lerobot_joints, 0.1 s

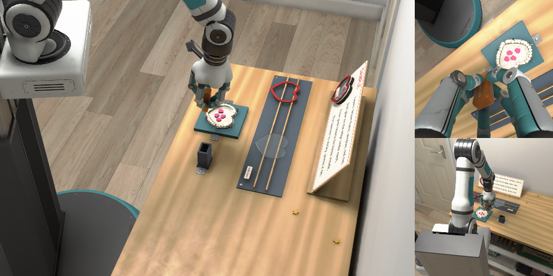R joints 7 27 120 5 40 8, 475 -38 134, -12 7 -99, 93 -33 -14, 11, tips 0 -14 147, 19 -7 146, 8 11 145, -8 11 145, -16 -5 146. Torso joints 744. Base. Camera 409 -1326 1273, 4 71 -70, 100 -6 -1
{"j1.pos": 7.4, "j2.pos": 27.3, "j3.pos": 120.0, "j4.pos": 5.2, "j5.pos": 40.2, "j6.pos": 7.8, "grip.pos": 7, "thumb_x.pos": 0.0, "thumb_y.pos": -14.3, "thumb_z.pos": 146.6, "index_x.pos": 18.9, "index_y.pos": -6.7, "index_z.pos": 146.1, "middle_x.pos": 7.6, "middle_y.pos": 10.5, "middle_z.pos": 145.2, "ring_x.pos": -8.3, "ring_y.pos": 10.9, "ring_z.pos": 145.2, "little_x.pos": -16.0, "little_y.pos": -5.5, "little_z.pos": 146.3, "t1.pos": 744.0, "forward.pos": 0.0, "left.pos": 0.0, "turn_left.pos": 0.0}

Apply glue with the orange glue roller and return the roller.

{"j1.pos": 13.3, "j2.pos": 24.9, "j3.pos": 122.2, "j4.pos": 2.6, "j5.pos": 37.3, "j6.pos": 4.0, "grip.pos": 14, "thumb_x.pos": 0.0, "thumb_y.pos": 17.7, "thumb_z.pos": 121.6, "index_x.pos": -21.1, "index_y.pos": 0.4, "index_z.pos": 113.1, "middle_x.pos": 2.6, "middle_y.pos": -21.5, "middle_z.pos": 122.2, "ring_x.pos": -7.2, "ring_y.pos": -16.1, "ring_z.pos": 129.2, "little_x.pos": 23.0, "little_y.pos": -0.3, "little_z.pos": 114.3, "t1.pos": 744.0, "forward.pos": 0.0, "left.pos": 0.0, "turn_left.pos": 0.0}
